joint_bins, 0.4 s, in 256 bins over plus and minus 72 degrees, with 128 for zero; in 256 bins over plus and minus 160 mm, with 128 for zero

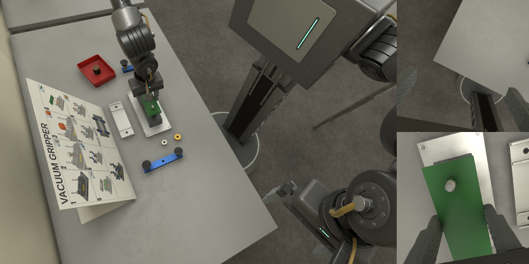R joints 90 31 -114 110 -67 -8 -86, 463 -221 116, 0 0 -100, 96 -28 0, 51. L joints 138 33 -133 94 -74 37 141, 533 342 434, 0 0 -100, 0 -100 0, 110. Torso joints 841. Base. Camera 714 206 840, -38 -25 -89, -73 67 12

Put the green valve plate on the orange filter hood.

126 128 127 126 129 127 126 96 128 128 128 128 128 128 128 255 128 128 128 128
